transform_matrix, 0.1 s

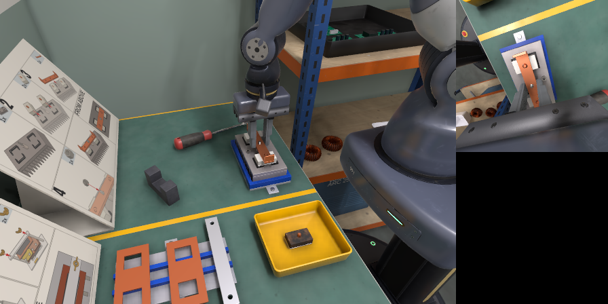R 307 -194 69, 0 1 -100, 100 -4 0, 22. Base. Camera 510 293 471, -19 -74 -64, -96 28 -3
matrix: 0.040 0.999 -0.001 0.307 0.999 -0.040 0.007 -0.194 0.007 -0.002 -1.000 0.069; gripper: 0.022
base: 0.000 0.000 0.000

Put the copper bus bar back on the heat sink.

matrix: 0.040 0.999 0.005 0.306 0.999 -0.040 0.002 -0.193 0.002 0.005 -1.000 0.067; gripper: 0.032
